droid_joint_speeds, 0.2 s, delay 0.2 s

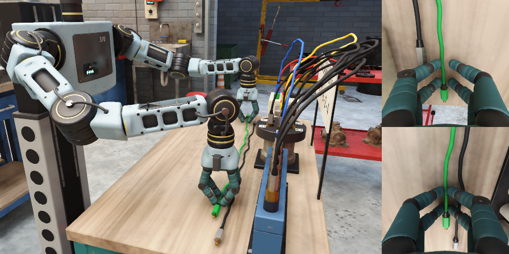R joints 58 28 -48 64 53 -97 21, 583 -250 15, 2 0 -100, 100 2 2, 1, tips 19 -8 131, 19 9 131, -19 12 131, -19 -9 131. L joints 53 39 -41 66 54 -98 14, 563 355 15, 1 1 -100, -100 -4 -1, 10, tips 19 13 131, 19 -13 131, -19 -14 131, -19 12 131. Torso joints 637. Base. Camera 705 -872 417, -28 90 -34, 95 30 0

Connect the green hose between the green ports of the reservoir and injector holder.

[0.00, 0.00, 0.00, 0.00, 0.00, 0.00, 0.00, 1.00, 0.000, 0.012, 0.003, 0.000, -0.011, -0.002, 0.000, -0.006, -0.002, 0.000, 0.012, 0.003, 0.00, 0.00, 0.00, 0.00, 0.00, 0.00, 0.00, 1.00, 0.000, -0.006, 0.000, 0.000, 0.007, 0.000, 0.000, 0.012, 0.000, 0.000, -0.012, 0.000, 0.000, 0.000, 0.000, 0.00]
